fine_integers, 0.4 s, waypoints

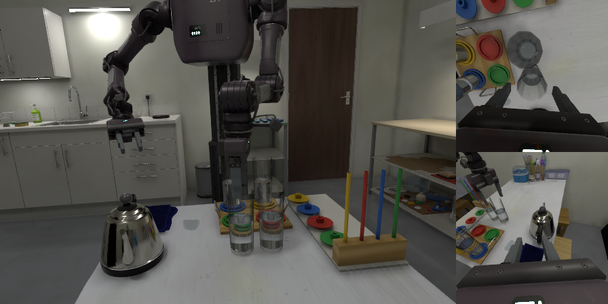R 397 -189 239, 65 54 -53, 64 -77 0, 40. L 519 166 173, 0 0 -100, 100 5 0, 86. Base. Camera 1125 280 395, -95 -22 -22, -21 98 -4
39744,-18915,23922,-23445,-8439,-12987,3991,51888,16635,17291,21636,22725,19,8648,0,0,0

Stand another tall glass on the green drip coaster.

39729,-18908,23933,-23444,-8439,-12986,3991,51906,16722,12945,21614,22733,88,4648,-12,13,0
